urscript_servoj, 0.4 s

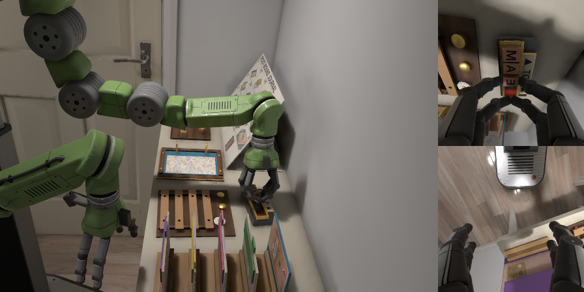R joints -19 -46 91 72 105 164 35, 376 -95 101, 0 0 -100, 0 100 0, 126, tips 18 -74 147, 18 74 147, -18 74 147, -18 -74 147. L joints 14 17 58 26 154 119 -22, 627 267 59, 13 -22 -97, 87 49 0, 21, tips 18 18 146, 18 -19 147, -18 -6 142, -18 7 142. Torso joints 684. Base. Camera 715 -569 743, -21 82 -54, 95 30 8
servoj([-0.3339, -0.7957, 1.5946, 1.2632, 1.8395, 2.8672, 0.6031]) # right
rq_move(0) # right
set_thumb([0.018, -0.074, 0.147]) # right
set_index([0.018, 0.074, 0.147]) # right
set_middle([-0.018, 0.074, 0.147]) # right
set_ring([-0.018, -0.074, 0.147]) # right
servoj([0.2392, 0.3019, 1.0103, 0.4493, 2.6884, 2.0768, -0.3886]) # left
rq_move(213) # left
set_thumb([0.018, 0.018, 0.146]) # left
set_index([0.018, -0.019, 0.147]) # left
set_middle([-0.018, -0.006, 0.142]) # left
set_ring([-0.018, 0.007, 0.142]) # left
set_torso([0.684])
set_base([0.000, 0.000, 0.0000])

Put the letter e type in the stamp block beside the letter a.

servoj([0.2395, 0.3018, 0.9973, 0.4530, 2.6961, 2.0621, -0.3826]) # left
rq_move(243) # left
set_thumb([0.018, 0.014, 0.145]) # left
set_index([0.018, -0.013, 0.145]) # left
set_middle([-0.018, -0.005, 0.142]) # left
set_ring([-0.018, 0.005, 0.142]) # left
